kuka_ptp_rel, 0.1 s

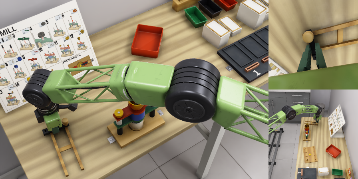R joints -14 72 42 0 66 139, 1134 272 8, 0 0 -100, -82 58 0, 14. Torso joints 664. Base. Camera 576 704 1099, 30 -53 -79, -87 -50 1

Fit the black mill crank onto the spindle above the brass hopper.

PTP_REL {A1 0.01, A2 -0.54, A3 0.17, A4 0.00, A5 0.36, A6 -0.25}
GRIP(7.6)
